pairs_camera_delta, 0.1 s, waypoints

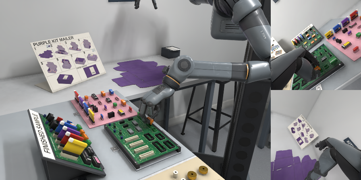R 64 -498 1378, 0 91 41, -96 -11 26, 96, tips 17 -13 122, 29 106 123, 6 107 125, -18 107 121. L 51 102 840, -8 92 39, 87 -13 47, 9, tips 17 -33 123, 25 -59 124, 6 -59 124, -13 -42 56. Base. Camera 1342, 0 -91 -41

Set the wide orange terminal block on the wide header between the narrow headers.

R: position x=+0 y=+0 z=+0 | L: position x=-1 y=+2 z=+2 rotation rx=+0.0 ry=+1.6 rz=-0.8 grip=-9 thumb thumb_x=+1 thumb_y=-12 thumb_z=-4 index index_x=+0 index_y=+6 index_z=-2 middle middle_x=+0 middle_y=+5 middle_z=-2 ring ring_x=+0 ring_y=+0 ring_z=+1 | base forward=+0 left=+0 turn_left=+0.0
